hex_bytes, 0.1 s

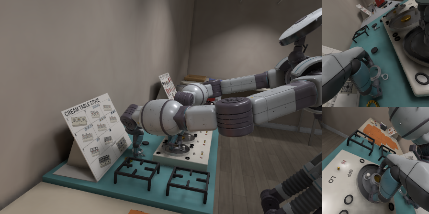R 106 481 1121, 0 100 -2, -45 -1 -90, 26, tips 24 26 134, 25 90 135, 9 55 79. L -77 527 1151, 1 100 1, 1 1 -100, 32, tips 24 -22 136, 24 -94 137, 9 -54 93. Base. Camera 532, 2 24 97, 100 -8 0

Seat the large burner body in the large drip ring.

8017FF7E2800800800BB27F97E580D7F98178078008008008018007FB800800800DFA8017D87F68048237F6800800800800800800
